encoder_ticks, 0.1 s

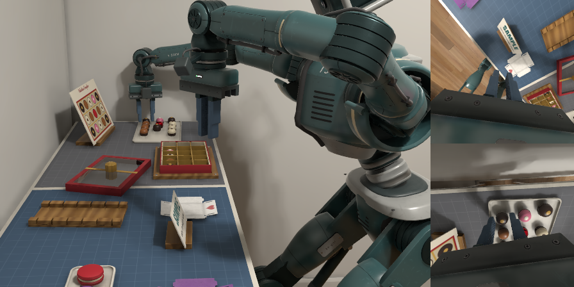R joints 104 66 -121 45 -73 82 -116, 453 -642 28, -1 0 -100, -100 -3 1, 32. L joints 125 41 -103 105 -62 93 -85, 410 163 205, -1 1 -100, 54 -84 -1, 16. Torso joints 257. Base. Camera 612 1070 467, -22 -93 -30, -97 23 2
3231,2797,666,2561,1216,2978,734,32,3466,2514,872,3247,1337,3112,1079,16,257,0,0,2048

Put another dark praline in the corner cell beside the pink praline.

3231,2797,666,2561,1216,2978,734,28,3466,2514,872,3247,1337,3112,1079,16,257,0,0,2048
